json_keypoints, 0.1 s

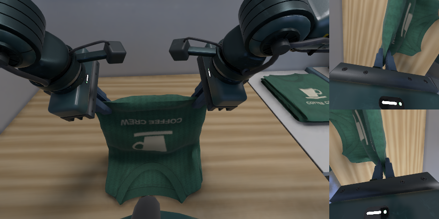R 393 -107 231, 43 18 -88, 90 2 44, 8. L 393 98 229, 43 -19 -88, -90 1 -44, 8. Base. Head -5 42. Camera 113 -7 463, 74 -7 -67, -9 -100 0
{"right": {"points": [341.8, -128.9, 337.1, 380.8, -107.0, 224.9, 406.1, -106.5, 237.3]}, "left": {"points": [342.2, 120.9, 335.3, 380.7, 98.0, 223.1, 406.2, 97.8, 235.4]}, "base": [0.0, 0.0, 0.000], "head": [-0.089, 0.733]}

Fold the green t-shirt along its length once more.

{"right": {"points": [348.6, -129.0, 332.4, 387.9, -107.0, 220.5, 410.1, -106.6, 231.0]}, "left": {"points": [349.1, 120.9, 330.6, 387.9, 98.1, 218.7, 410.2, 97.9, 229.1]}, "base": [0.2, 0.0, 0.000]}
